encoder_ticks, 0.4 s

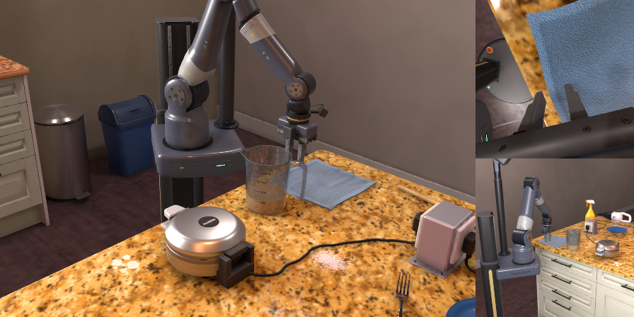R joints -49 30 104 0 46 108, 304 285 40, 0 -1 -100, 85 52 0, 32. Torso joints 542. Camera 1598 -189 682, -88 21 -43, 22 98 2
1486,2385,3234,2046,2575,3279,32,542

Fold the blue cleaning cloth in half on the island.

1486,2431,3245,2046,2517,3279,32,542
